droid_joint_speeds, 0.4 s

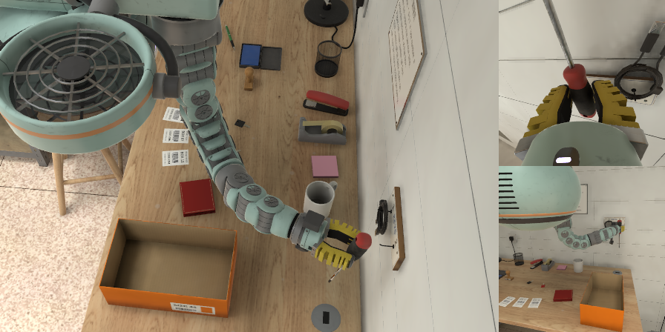R joints 61 2 -4 25 67 -15 108, 607 -308 361, 93 -36 2, 36 93 -5, 30. Torso joints 740. Camera 434 -828 1363, -4 58 -82, 100 9 1

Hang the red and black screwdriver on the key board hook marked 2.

[-0.01, 0.01, -0.02, -0.02, 0.01, 0.01, -0.02, 0.72, 0.000]
